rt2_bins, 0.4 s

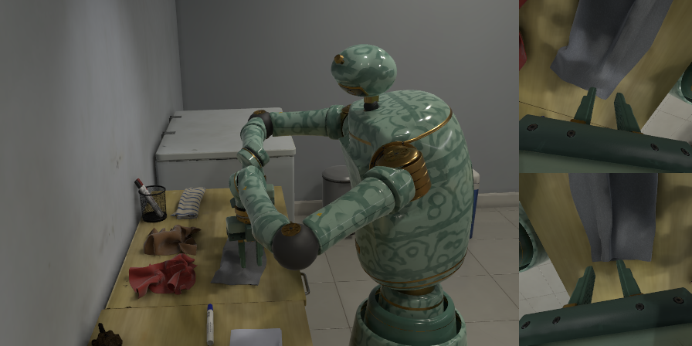R 441 -82 806, 0 -1 -100, 100 -1 0, 36. L 460 126 805, -1 0 -100, -99 -15 1, 31. Base. Camera 476 1404 1482, -3 -94 -33, -100 4 -3

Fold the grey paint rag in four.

0 135 110 142 128 128 128 172 131 117 142 128 128 178 170 128 128 128
